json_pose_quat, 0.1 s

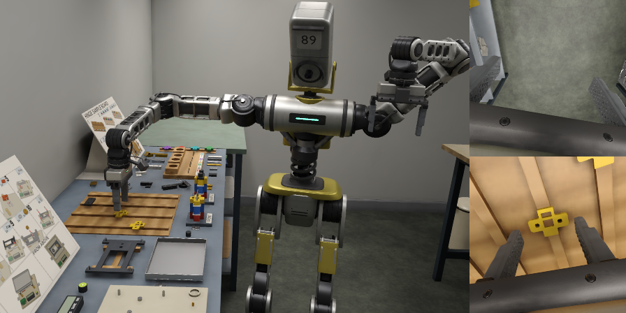R 351 -552 49, 0 1 -100, 99 14 0, 64. L 326 238 351, 0 0 -100, 0 100 0, 110. Base. Camera 1494 40 595, -94 -19 -29, -21 98 4
{"right": {"position": [0.351, -0.552, 0.049], "rotation": [0.001, -0.656, -0.755, -0.003], "gripper": 0.064}, "left": {"position": [0.326, 0.238, 0.351], "rotation": [0.000, 0.000, 1.000, 0.000], "gripper": 0.110}, "base": [0.000, 0.000, 0.000]}

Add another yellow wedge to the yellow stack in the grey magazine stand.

{"right": {"position": [0.352, -0.553, 0.048], "rotation": [-0.001, -0.656, -0.755, -0.002]}}
